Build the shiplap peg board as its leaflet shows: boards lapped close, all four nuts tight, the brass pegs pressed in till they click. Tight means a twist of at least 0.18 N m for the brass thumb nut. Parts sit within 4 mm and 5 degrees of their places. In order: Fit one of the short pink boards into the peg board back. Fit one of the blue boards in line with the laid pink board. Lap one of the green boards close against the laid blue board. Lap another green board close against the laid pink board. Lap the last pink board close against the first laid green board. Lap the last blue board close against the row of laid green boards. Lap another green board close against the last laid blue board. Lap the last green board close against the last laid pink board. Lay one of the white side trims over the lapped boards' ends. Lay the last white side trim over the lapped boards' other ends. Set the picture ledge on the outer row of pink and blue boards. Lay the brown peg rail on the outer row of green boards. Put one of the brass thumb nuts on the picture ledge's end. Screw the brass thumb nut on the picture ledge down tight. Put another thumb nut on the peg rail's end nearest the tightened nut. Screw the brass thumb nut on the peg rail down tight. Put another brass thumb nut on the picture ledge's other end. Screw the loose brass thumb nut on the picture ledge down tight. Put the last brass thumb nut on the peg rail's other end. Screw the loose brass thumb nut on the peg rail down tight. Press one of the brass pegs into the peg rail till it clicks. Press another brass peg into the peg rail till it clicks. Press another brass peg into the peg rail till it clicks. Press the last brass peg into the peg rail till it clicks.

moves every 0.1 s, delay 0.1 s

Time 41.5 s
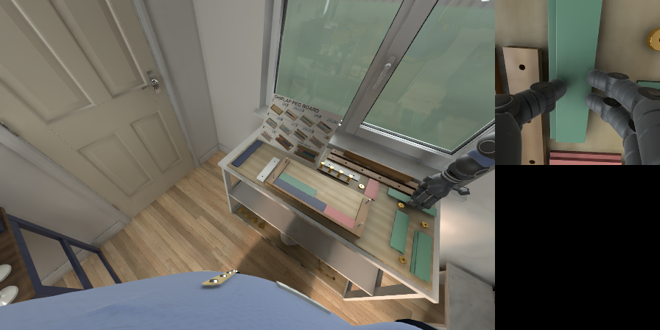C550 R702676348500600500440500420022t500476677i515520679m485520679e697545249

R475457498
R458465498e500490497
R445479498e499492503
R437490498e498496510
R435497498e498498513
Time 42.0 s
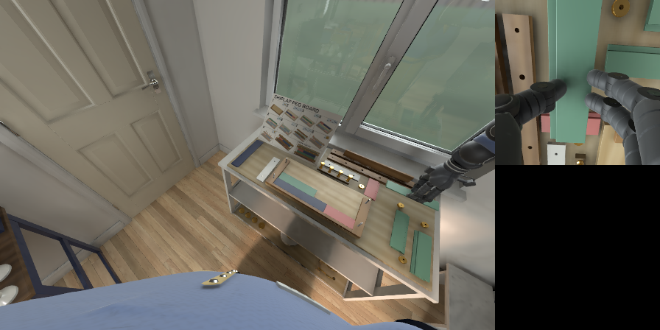C550 R687659348500600501440501420022t500476677i515520679m485520679e697540245

R435499498
R435499497
R434499497
R434499497e494499527
R434499497e492496531
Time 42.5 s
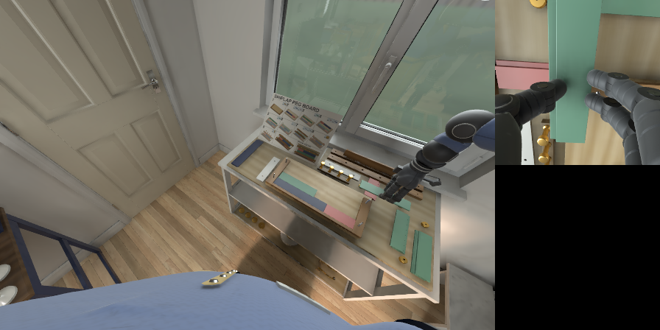C550 R653658347501600500440501420022t500476677i515520679m485520679e696539254

R435499497e490496534
R435499497e488499537
R436500497e487500538
R443508497e485504539
R453517497499500501500
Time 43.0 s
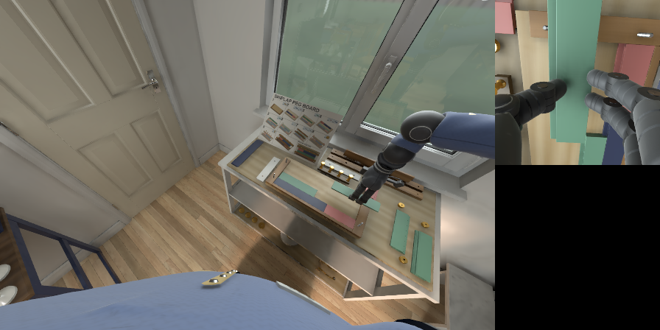C550 R620658345501600500440501420022t500476677i515520679m485520679e690536273

R471522498
R487522498
R497512499
hold
hold
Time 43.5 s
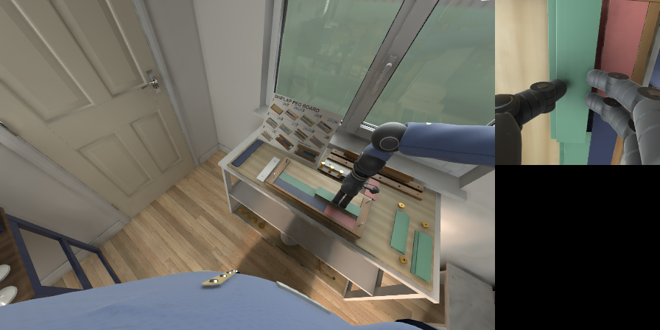C550 R607668344500600499440499420022t500476677i515520679m485520679e685542285

hold
R501502497500500499500
R503505495499500498500
R502506496499500498500
R499505499499500498500
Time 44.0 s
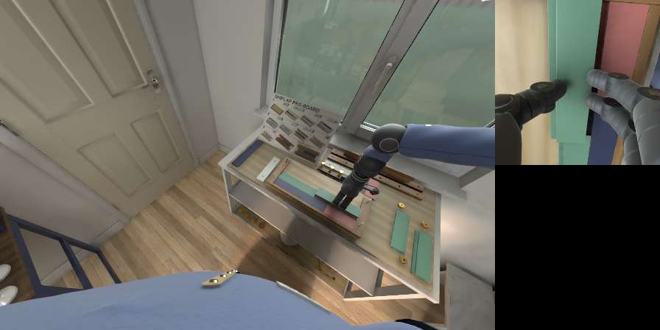C550 R608670344501600499440500420022t500476677i515520679m485520679e685542285

R496503502
R493501504
R495500502
R498501500501500501500
R500503499502500502500
